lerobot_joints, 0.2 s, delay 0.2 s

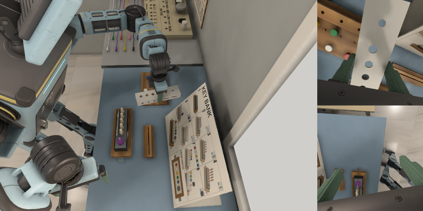R joints 139 68 -86 119 -70 108 -66, 394 -331 305, 0 -1 -100, -87 -50 0, 110. L joints 111 35 -86 99 86 -92 90, 513 156 126, 0 0 -100, 44 -90 0, 55. Torso joints 416. Base. Camera 609 -436 920, -9 55 -83, 98 19 2
{"right_j1.pos": 138.8, "right_j2.pos": 67.7, "right_j3.pos": -86.2, "right_j4.pos": 118.6, "right_j5.pos": -70.0, "right_j6.pos": 107.7, "right_j7.pos": -65.9, "right_grip.pos": 100, "left_j1.pos": 110.7, "left_j2.pos": 35.1, "left_j3.pos": -85.7, "left_j4.pos": 99.0, "left_j5.pos": 86.3, "left_j6.pos": -91.8, "left_j7.pos": 89.7, "left_grip.pos": 50, "t1.pos": 415.7, "forward.pos": 0.0, "left.pos": 0.0, "turn_left.pos": 0.0}

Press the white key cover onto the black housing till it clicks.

{"right_j1.pos": 138.6, "right_j2.pos": 67.8, "right_j3.pos": -86.3, "right_j4.pos": 118.7, "right_j5.pos": -70.1, "right_j6.pos": 107.6, "right_j7.pos": -65.9, "right_grip.pos": 100, "left_j1.pos": 111.3, "left_j2.pos": 32.4, "left_j3.pos": -86.6, "left_j4.pos": 102.1, "left_j5.pos": 86.7, "left_j6.pos": -91.6, "left_j7.pos": 77.9, "left_grip.pos": 41, "t1.pos": 416.5, "forward.pos": 0.0, "left.pos": 0.0, "turn_left.pos": 0.0}
